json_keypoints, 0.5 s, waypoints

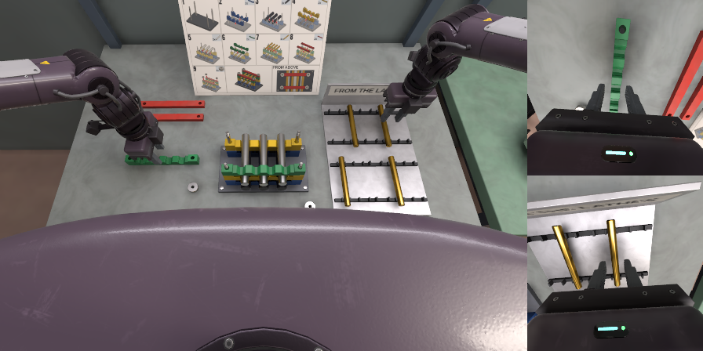R 545 -380 58, 0 0 -100, 0 -100 0, 32. L 427 296 55, 0 -1 -100, 100 1 0, 38. Base. Head 0 68. Camera 113 0 670, 37 0 -93, 0 -100 0
{"right": {"points": [545.1, -380.0, 178.5, 545.1, -354.1, 58.4, 545.1, -406.3, 58.5]}, "left": {"points": [427.1, 296.9, 175.1, 455.7, 296.4, 55.0, 398.0, 296.0, 55.1]}, "base": [0.0, 0.0, 0.000], "head": [-0.001, 1.185]}

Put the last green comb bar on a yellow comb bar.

{"right": {"points": [545.6, -382.0, 178.6, 545.6, -355.2, 58.7, 545.8, -407.4, 58.4]}, "left": {"points": [429.7, 307.2, 169.5, 458.8, 307.3, 49.6, 401.2, 307.1, 49.4]}, "base": [0.0, 0.2, 0.000], "head": [-0.001, 1.182]}
